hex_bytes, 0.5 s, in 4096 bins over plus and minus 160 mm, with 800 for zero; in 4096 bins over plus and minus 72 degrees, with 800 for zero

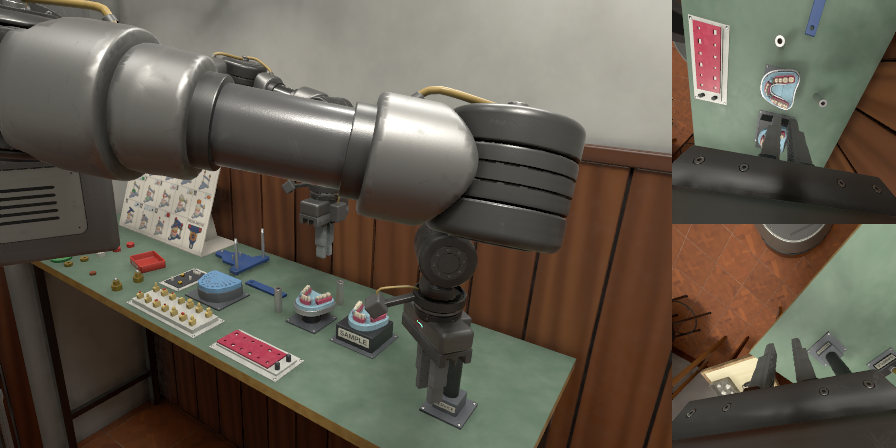R 143 450 583, 0 100 1, -31 -1 95, 23. L -16 415 988, 0 100 0, 59 0 81, 10. Base. Camera 587, 1 34 94, 100 -2 0

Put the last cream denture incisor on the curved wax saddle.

800800800800800800CB6800800800800800800E8E800800800
